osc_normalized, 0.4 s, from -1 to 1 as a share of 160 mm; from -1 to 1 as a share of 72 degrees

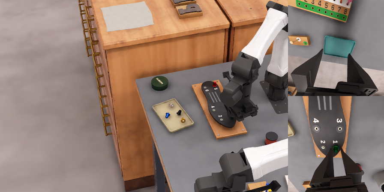R 275 -188 834, 1 -2 -100, -96 -26 0, 25. L 396 295 889, 1 -4 -100, -4 100 -4, 75. Camera 725 1032 2048, -8 -75 -66, -99 16 -6

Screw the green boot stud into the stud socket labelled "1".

[0.011, 0.004, -0.002, -0.003, 0.009, 0.594, 0.96, 0.000, 0.000, 0.000, 0.000, 0.000, 0.000, -1.00]
